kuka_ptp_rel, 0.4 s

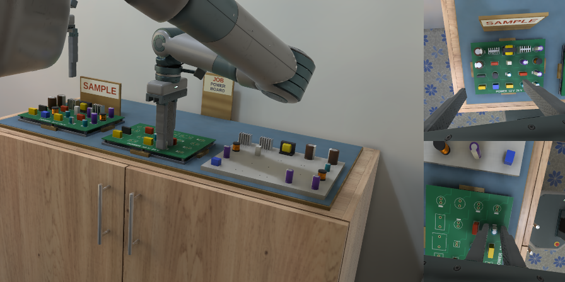R joints 56 34 -74 112 62 -96 -12, 515 -138 47, 0 0 -100, -100 10 0, 27. L joints 66 44 -63 100 74 -102 50, 617 284 169, 0 0 -100, 0 -100 0, 128. Torso joints 776. Base. Camera -573 -622 446, 90 30 -31, 33 -94 8

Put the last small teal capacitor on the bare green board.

R: PTP_REL {A1 2.50, A2 3.47, A3 2.36, A4 2.15, A5 4.04, A6 -1.84, A7 -1.52}
